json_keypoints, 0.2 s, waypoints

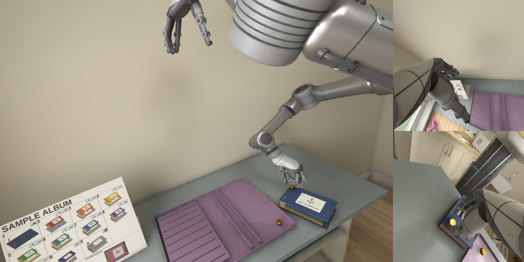R 439 -152 82, -3 2 -100, -99 14 3, 29, tips 15 28 134, 25 73 135, 7 74 136, -11 43 71. L 691 74 706, 0 0 -100, -100 0 0, 104, tips 9 10 133, 25 -112 135, 6 -113 135, -11 -113 131. Base. Camera 379 609 690, 51 -77 -38, -86 -48 -18
{"right": {"points": [442.3, -154.1, 202.4, 462.9, -155.3, 81.7, 414.4, -148.6, 83.2], "thumb": [14.9, 28.3, 134.4], "index": [25.4, 73.3, 135.2], "middle": [7.1, 73.6, 135.5], "ring": [-10.8, 43.5, 71.4]}, "left": {"points": [691.5, 73.7, 825.8, 629.4, 73.9, 705.9, 753.1, 74.0, 705.6], "thumb": [8.8, 9.9, 133.1], "index": [24.9, -112.4, 134.9], "middle": [6.5, -112.6, 135.3], "ring": [-11.3, -113.2, 131.3]}, "base": [0.0, 0.0, 0.000]}

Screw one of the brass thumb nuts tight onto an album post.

{"right": {"points": [442.4, -151.0, 202.1, 462.5, -146.3, 81.4, 415.5, -158.1, 82.9], "thumb": [15.2, 28.5, 134.4], "ring": [-10.7, 42.8, 71.0]}, "left": {"points": [691.1, 73.8, 826.0, 629.1, 73.9, 706.0, 752.8, 73.9, 705.9]}, "base": [0.0, -0.4, 0.000]}
